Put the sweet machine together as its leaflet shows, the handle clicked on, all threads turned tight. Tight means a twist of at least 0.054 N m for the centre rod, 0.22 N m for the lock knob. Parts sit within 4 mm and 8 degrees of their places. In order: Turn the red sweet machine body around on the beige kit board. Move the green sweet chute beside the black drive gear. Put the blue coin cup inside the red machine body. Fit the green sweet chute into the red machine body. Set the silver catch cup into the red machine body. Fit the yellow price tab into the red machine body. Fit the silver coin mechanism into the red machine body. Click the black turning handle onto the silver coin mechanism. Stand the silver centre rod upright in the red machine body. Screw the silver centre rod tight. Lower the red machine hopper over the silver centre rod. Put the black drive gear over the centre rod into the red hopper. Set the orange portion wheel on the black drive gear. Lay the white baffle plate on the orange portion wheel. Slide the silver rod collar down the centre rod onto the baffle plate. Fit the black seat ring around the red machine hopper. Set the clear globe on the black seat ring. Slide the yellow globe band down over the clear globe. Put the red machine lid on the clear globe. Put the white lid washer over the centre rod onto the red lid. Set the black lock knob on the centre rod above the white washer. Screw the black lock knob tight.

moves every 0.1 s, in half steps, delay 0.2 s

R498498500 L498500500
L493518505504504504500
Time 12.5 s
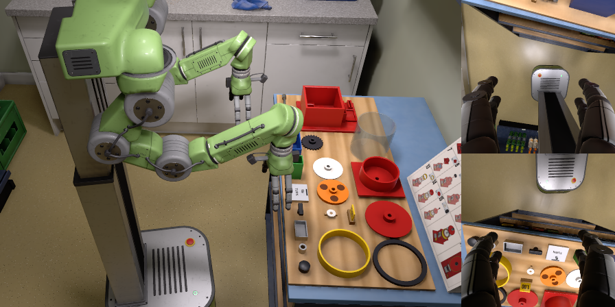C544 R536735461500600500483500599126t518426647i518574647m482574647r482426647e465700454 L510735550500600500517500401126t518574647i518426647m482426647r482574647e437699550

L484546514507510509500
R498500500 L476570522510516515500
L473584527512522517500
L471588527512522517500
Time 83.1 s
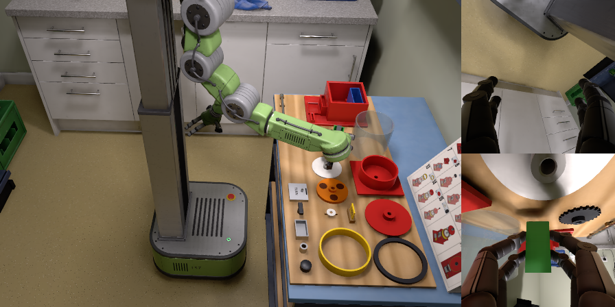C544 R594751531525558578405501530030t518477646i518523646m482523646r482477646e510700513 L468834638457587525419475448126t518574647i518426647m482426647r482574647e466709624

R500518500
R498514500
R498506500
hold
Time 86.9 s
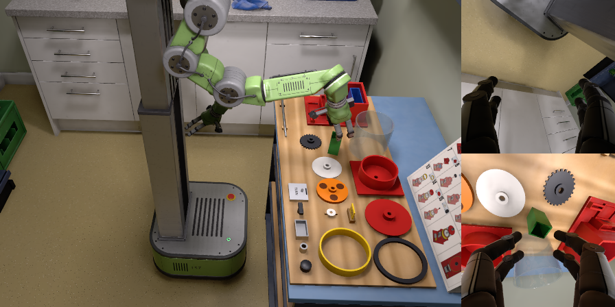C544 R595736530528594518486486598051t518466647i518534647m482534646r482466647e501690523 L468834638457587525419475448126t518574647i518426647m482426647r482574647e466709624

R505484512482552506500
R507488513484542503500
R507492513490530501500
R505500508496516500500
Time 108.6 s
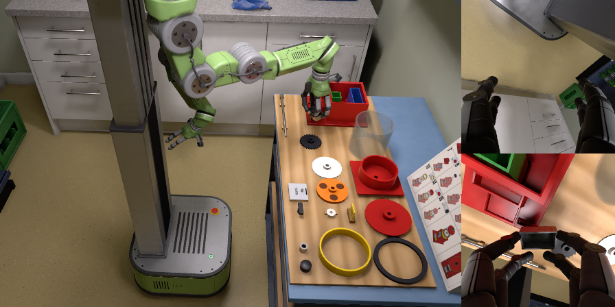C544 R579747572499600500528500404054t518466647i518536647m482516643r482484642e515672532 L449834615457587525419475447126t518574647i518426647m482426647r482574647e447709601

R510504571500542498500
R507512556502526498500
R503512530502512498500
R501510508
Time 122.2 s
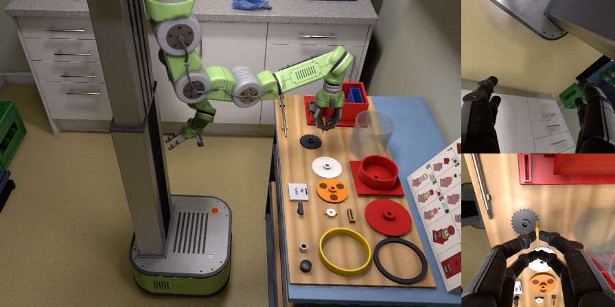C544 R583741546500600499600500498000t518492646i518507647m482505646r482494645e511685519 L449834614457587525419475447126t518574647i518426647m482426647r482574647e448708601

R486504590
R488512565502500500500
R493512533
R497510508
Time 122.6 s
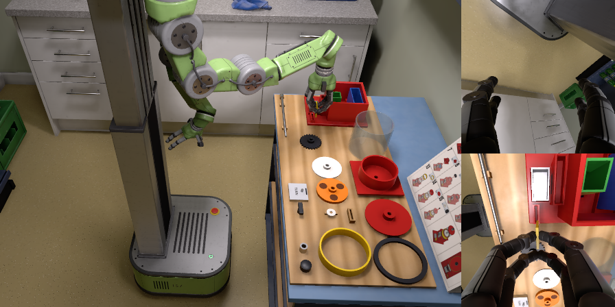C544 R580742567501600499600499497000t518492646i518507647m482505646r482494645e513681529 L449835615457587525419475447126t518574647i518426647m482426647r482574647e448708601

R500510496
R500508496
R498504496
R496504498
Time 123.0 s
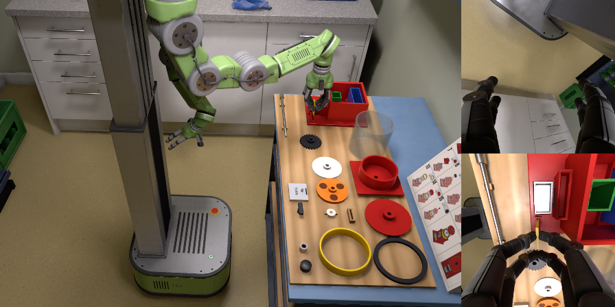C544 R580744570501600500600499497000t518492646i518507647m482505646r482494645e513682529 L449835615457587525419475447126t518574647i518426647m482426647r482574647e448708601

hold
R498502498
hold
hold
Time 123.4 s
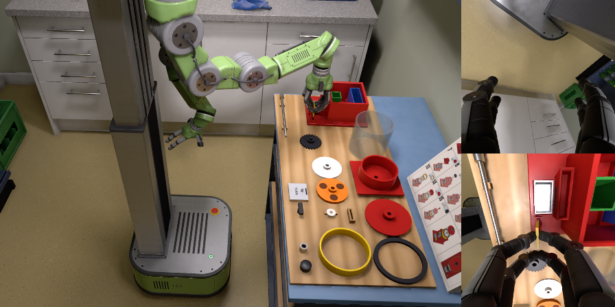C544 R579745570501600500600499497000t518492646i518507647m482505646r482494645e513682529 L449835615457587525419475447126t518574647i518426647m482426647r482574647e448708601

hold
hold
Rt500512494i500484493
R498500496
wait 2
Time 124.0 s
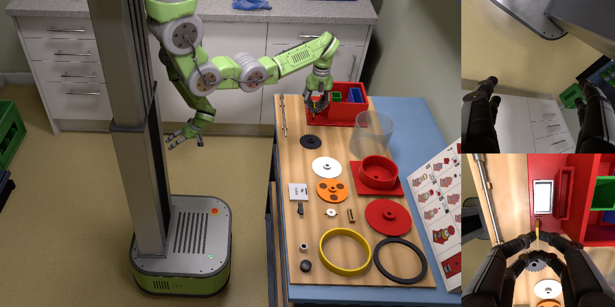C544 R580745569501600500600499497000t518492646i518507647m482505646r482494645e513682529 L449835615457587525419475447126t518574647i518426647m482426647r482574647e448708601

hold
R500508498502502498500e500494498 Le516492499
R502520498502504498500e500498498
R500526498
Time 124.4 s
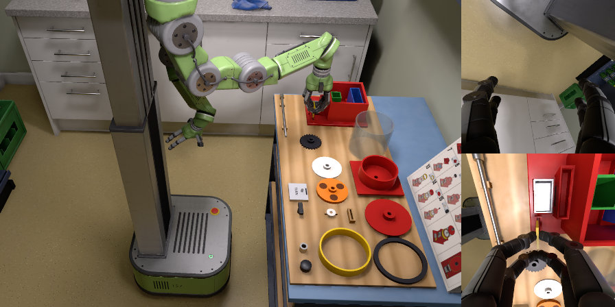C544 R580746569501600500600499497000t518492646i518507647m482505646r482494645e513682529 L449835615457587525419475448126t518574647i518426647m482426647r482574647e449708600

R498524498502500500500
R498518500
R498516498
R498510498
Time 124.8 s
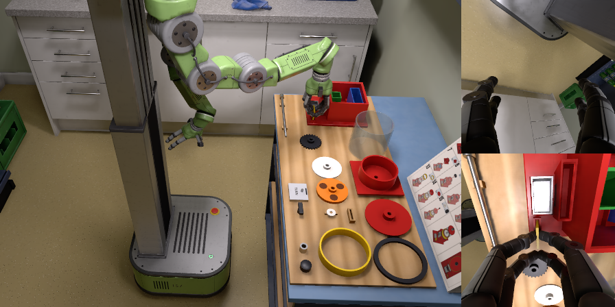C544 R580751569501600501600499496000t518492646i518507647m482505646r482494645e513683529 L449835615457587525419475448126t518574647i518426647m482426647r482574647e450708600

hold
hold
Rt500509496i500488494m500488494r500511495
Rt500503499i500496499m500496499r500504499
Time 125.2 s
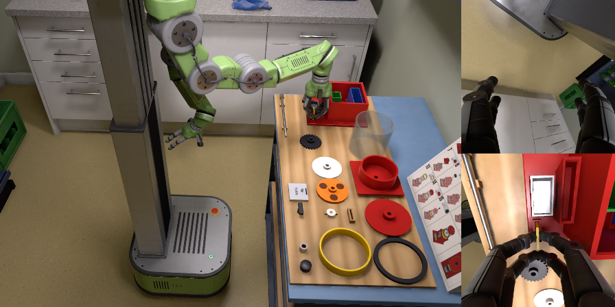C544 R580752569502600502600498496000t518492646i518507647m482505646r482494645e513683529 L449835615457587525419475447126t518574647i518426647m482426647r482574647e450708600

Rt500499500i500501500m500501500r500499500
Rt500499500i500501500m500501500r500499500
Rt500498500i500502500m500502500r500498500
Rt500498500i500502500m500502500r500498500
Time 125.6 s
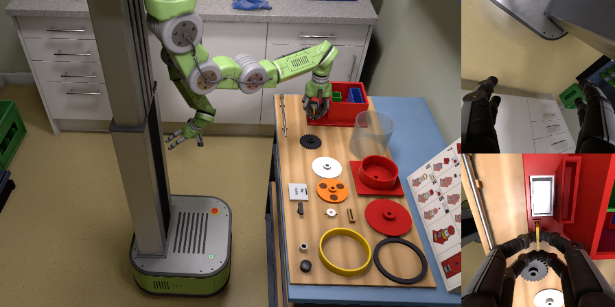C544 R580753569501600501600499496002t518491647i518509647m482507647r482492646e513683529 L449835615457587525419475447126t518574647i518426647m482426647r482574647e450708600

Rt500494500i500507500m500507500r500495500
Rt500493500i500507500m500509500r500494500
Rt500495500r500494500
Rt500498500
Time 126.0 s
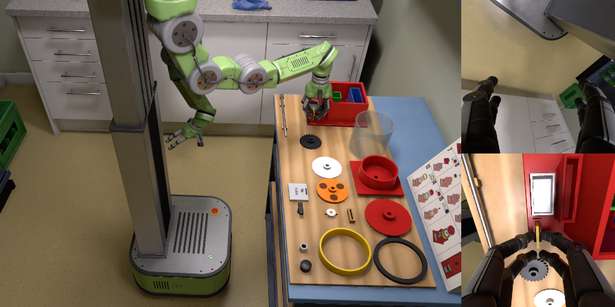C544 R580753569501600501600499496012t518486647i518514647m482512646r482488646e513683529 L449834614457587525419475448126t518574647i518426647m482426647r482574647e450708600

hold
hold
R498478498
R498456498
R498444498
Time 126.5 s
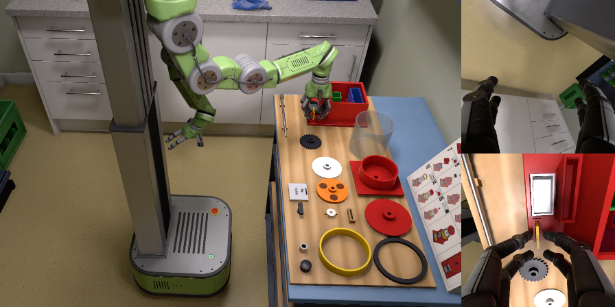C544 R580753569501600501600499496017t518483647i518517647m482516647r482484646e513683528 L449835615457587525419475447126t518574647i518426647m482426647r482574647e450708600

R496444496i500500499
R497446484500496502500r500499500
R493454468498490504500t500497500i500503500m500503500r500497501
R489472443499474510500t500492500i500508500m500509500r500491500
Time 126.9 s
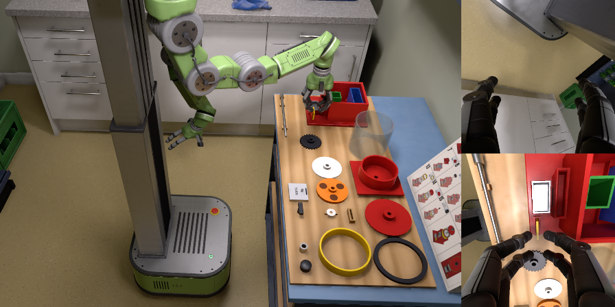C544 R580740568502600502600499497017t518483647i518516646m482516647r482484646e513680528 L449835615457587525419475447126t518574647i518426647m482426647r482574647e450708600

R485492419501458516500t500487500i500514500m500514500r500486500
R484504407504450520500t500484500i500517500m500517500r500483500
R483508405504448520500t500482500i500519500m500518500r500481500e507508461
R483508405506448520500t500482500i500519500m500519500r500481500e509508463
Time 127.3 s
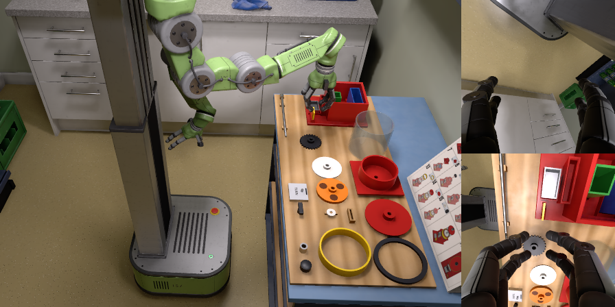C544 R578737556494600502598506518036t518474647i518525647m482526647r482475646e512680521 L449835615457587525419475448126t518574647i518426647m482426647r482574647e450708600

R483510405508450519500t500486500i500515500m500515500r500485500e511504463
R484510407510450519500e511500465
R484510407512450519500e513494465
R484508407512450519500e515484467
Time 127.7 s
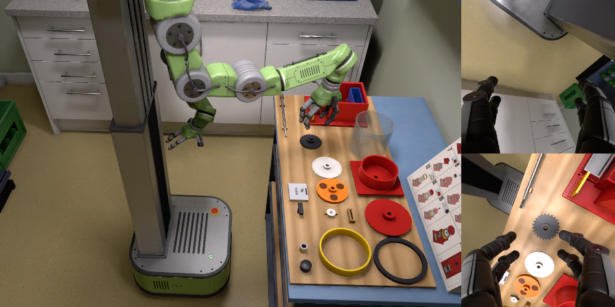C544 R574739533477597502580518558078t518453647i518547647m482547647r482453647e513681513 L449834614457587525419475447126t518574647i518426647m482426647r482574647e450708600

R484508407514452519500e519474466 Le498500500
R484510407516452519500e521472466
R482510407518452518500e523476466
R484506409520452518500e527480465
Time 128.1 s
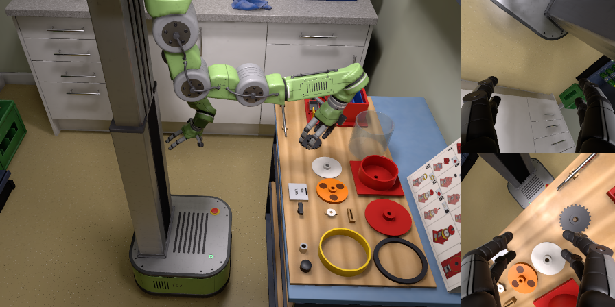C544 R571741516465594502556519581080t518452647i518548647m482548647r482452647e517677505 L449835614457587525419475447126t518574647i518426647m482426647r482574647e450708600

R482510409522454520500e529488463
R484510409524454518500
R484510411524456516500
R483512425517468512500
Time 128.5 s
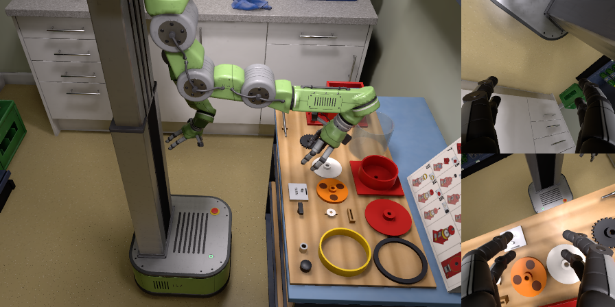C544 R567743494450587502518509598080t518452647i518548647m482548647r482452647e523674497 L449834614457587525419475447126t518574647i518426647m482426647r482574647e451707600

R483516445509482507500
R487516471504492504500e503508488
R493512491500496500500e502506496
R496508500e498506502
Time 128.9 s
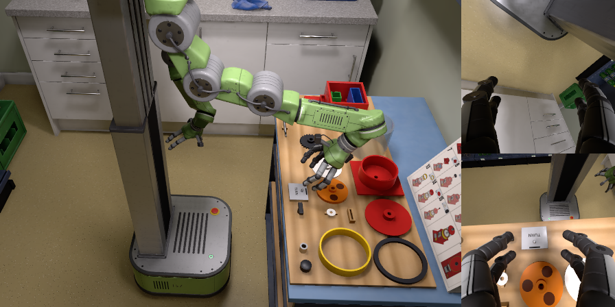C544 R564746482444583501502500600080t518452647i518548647m482548647r482452647e525675492 L449834614457587525419475447126t518574647i518426647m482426647r482574647e450707600

R494508503e498508502
R496504502
R496504500
Re502496500
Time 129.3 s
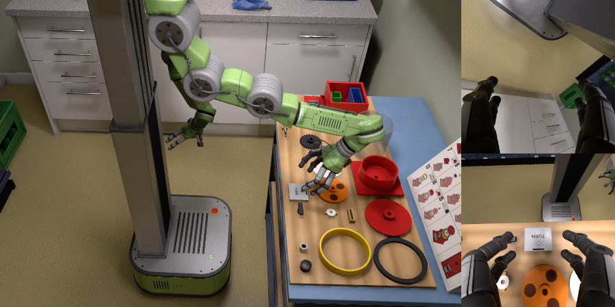C544 R563748482444583501501500600080t518452647i518548647m482548647r482452647e525677492 L449834614457587525419475447126t518574647i518426647m482426647r482574647e450707600

R498502500
hold
R496500500
hold
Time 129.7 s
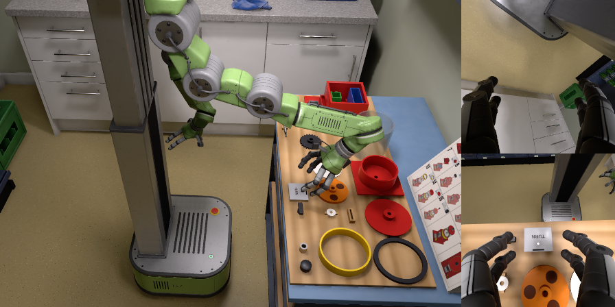C544 R563749482444583500501500600080t518452647i518548647m482548647r482452647e525676492 L449834614457587525419475447126t518574647i518426647m482426647r482574647e451707600

hold
hold
hold
hold
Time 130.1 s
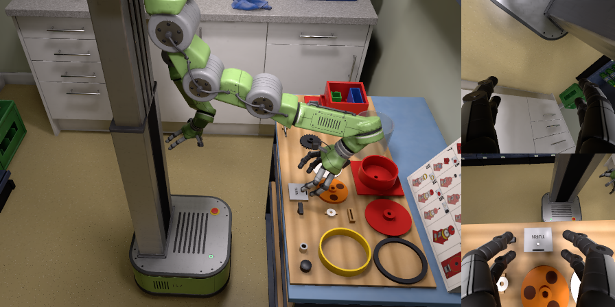C544 R563749482444583500501500600080t518452647i518548647m482548647r482452647e524676492 L449834614457587525419475447126t518574647i518426647m482426647r482574647e451707600

R498500502
hold
R498498502
hold
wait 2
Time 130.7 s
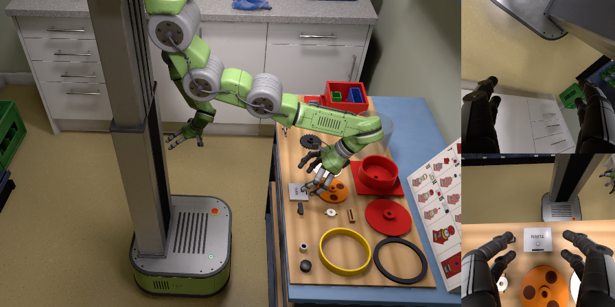C544 R563749482444583500501500600080t518452647i518548647m482548647r482452647e524676492 L449834614457587525419475447126t518574647i518426647m482426647r482574647e451707600

R492516501
R486534499
R482544500
R484540499502498500500
R486532499
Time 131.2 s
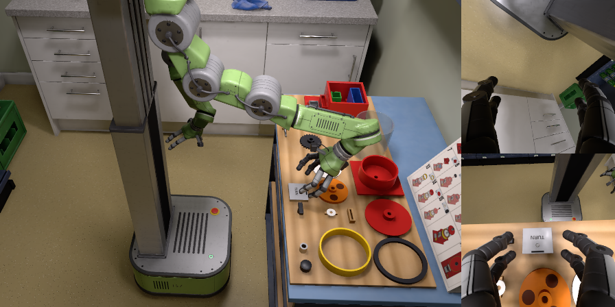C544 R561755482444583500501500600080t518452647i518548647m482548647r482452647e523680492 L449834614457587525419475447126t518574647i518426647m482426647r482574647e451707600

R490524499500500500500
R494512501
hold
hold
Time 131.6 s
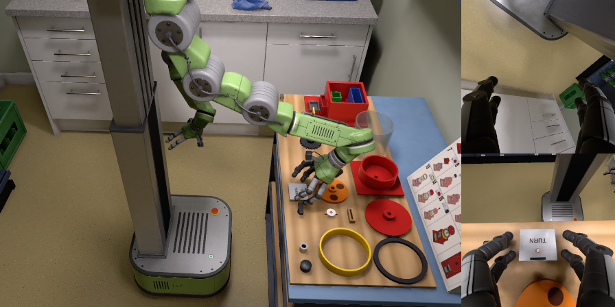C544 R559760482444583501501500600080t518452647i518548647m482548647r482452647e522683492 L449834614457587525419475447126t518574647i518426647m482426647r482574647e451707600

Rt500503500i500498500m500498500r500503500
Rt500509500i500492500m500492500r500508500
R498500500t500512500i500488500m500488500r500512500
Rt500510500i500488500m500488500r500512500
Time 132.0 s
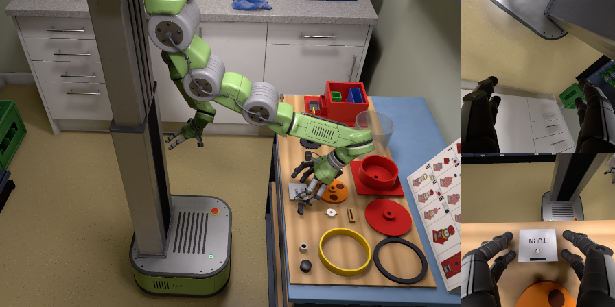C544 R559760482444583501501500600075t518455647i518546647m482546647r482455647e522683492 L449834614457587525419475447126t518574647i518426647m482426647r482574647e451707600

Rt500506500i500493500m500493500r500508500
Rt500501499i500496499m500493499r500507499
Rt500507498i500488497m500483497r500517497
Rt500514496i500479494m500473494r500527494
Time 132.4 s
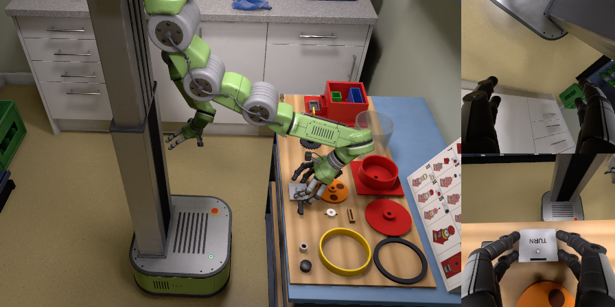C544 R559760482444583501501500600054t518465647i518535647m482541647r482458647e522683492 L449834614457587525419475447126t518574647i518426647m482426647r482574647e451707600

Rt500514497i500480495m500472494r500529494
Ri500487497
Rt500502500i500496500r500528494
Rt500490503i500516505m500490500r500510500
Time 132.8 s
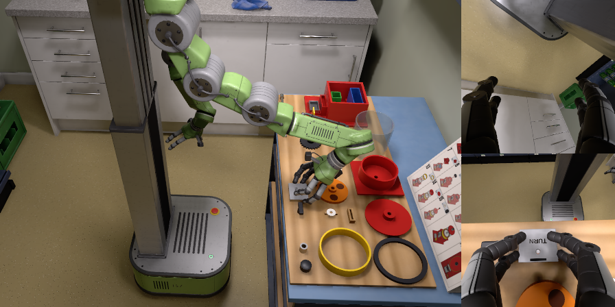C544 R559760482444583501501500600023t518478643i518517642m482540646r482460646e522683492 L449834614457587525419475447126t518574647i518426647m482426647r482574647e451707600

Rm500489500r500512500
Rt500492503m500487500r500514500
Rm500484499r500516499
Rm500482499r500518499
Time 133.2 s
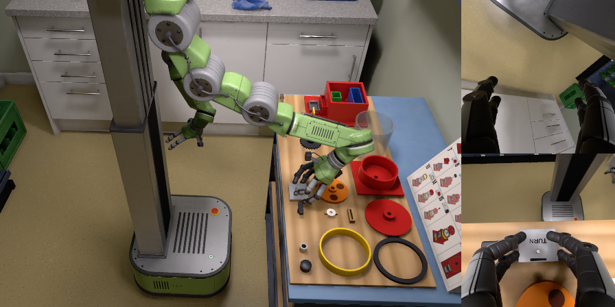C544 R559760482444583501501500600041t518470646i518528646m482541647r482459647e522683492 L449834614457587525419475447126t518574647i518426647m482426647r482574647e451707600

Rm500481498r500520498
Rm500479498r500521498
R496500500m500477497r500523497
R496496500m500475496r500525496
R496490500m500474495r500526495
R498478500m500472494r500528494
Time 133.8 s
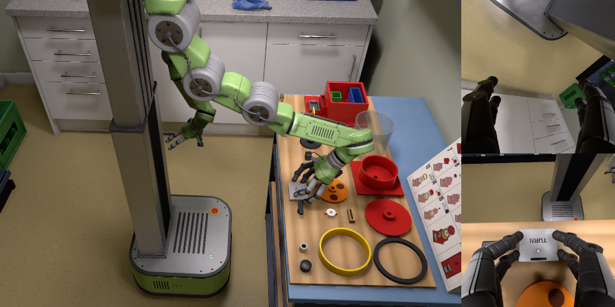C544 R559760482444583501501500600046t518469647i518531646m482540648r482460648e522683492 L449834614457587525419475447126t518574647i518426647m482426647r482574647e451707600

R500464500m500471494r500529494
R498452500m500469493r500531493
R498448500m500468492r500532492
R498464500m500466491r500534492
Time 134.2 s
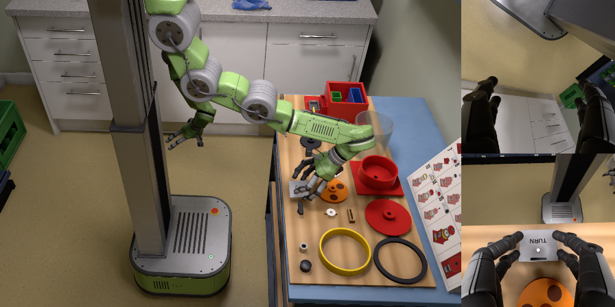C544 R559752482444583501501500600046t518469647i518531646m482540648r482460648e521680492 L449834614457587525419475447126t518574647i518426647m482426647r482574647e451707600

Rm500465490r500535491
Rm500464490r500537490
Rm500462489r500538489
Rm500461488r500540488
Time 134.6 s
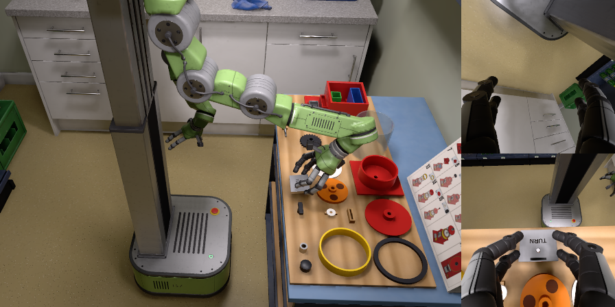C544 R559749482444583501501500600046t518469647i518531646m482540648r482460648e521677492 L449834614457587525419475447126t518574647i518426647m482426647r482574647e451707600

Rm500460487r500541487
R502494518499500494500m500459486r500542486
R509488551498500480500m500458486r500544485
R515482581499500468500m500457485r500545485e443508537 Le498500500
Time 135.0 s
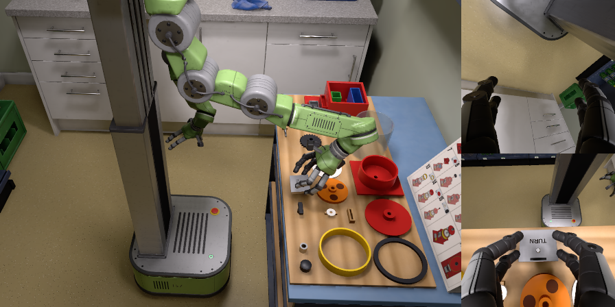C544 R560749484447584501501500600046t518469647i518531646m482539647r482460648e520677493 L449834614457587525419475447126t518574647i518426647m482426647r482574647e451707600

R519480601498500460500m500456485
R520480607498500458500m500455485r500546485
R520480609498500458500r500546484
R522480608500502458500
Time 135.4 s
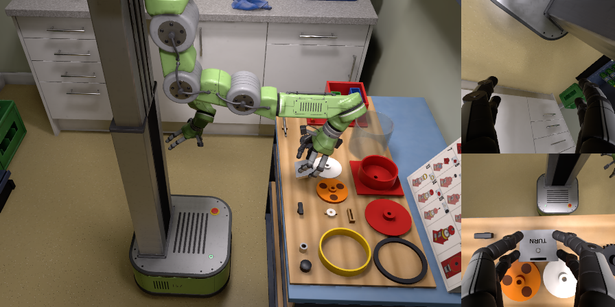C544 R564746503469595499501501600046t518469647i518531646m482539647r482460648e507681501 L449834614457587525419475447126t518574647i518426647m482426647r482574647e450707600

R524482608500502458500
R522482606500502458500
R522482606500500458500
R522482608500500458500
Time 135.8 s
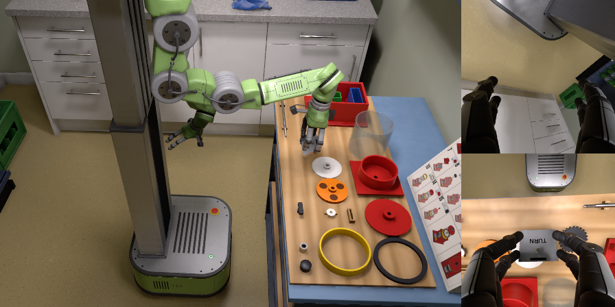C544 R570742526500600498502502600046t518469647i518531646m482539647r482460648e496686508 L449834614457587525419475447126t518574647i518426647m482426647r482574647e450707600

R522484608500500458500
R522484606500500456500
R522484606500500456500
R524484608500500456500
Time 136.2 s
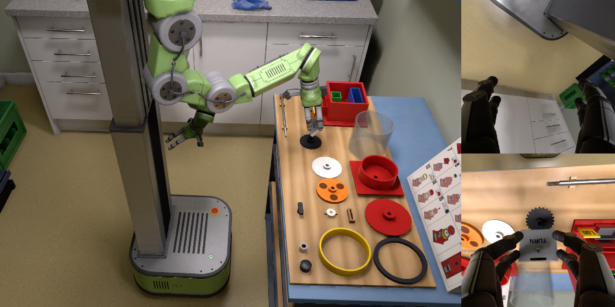C544 R576739548530595498503502600046t518469647i518531646m482539647r482460648e490690513 L449834614457587525419475447126t518574647i518426647m482426647r482574647e450707600

R524484608500500456500
R524486608500502456500
R524486606500502456500
R521490597501500462500
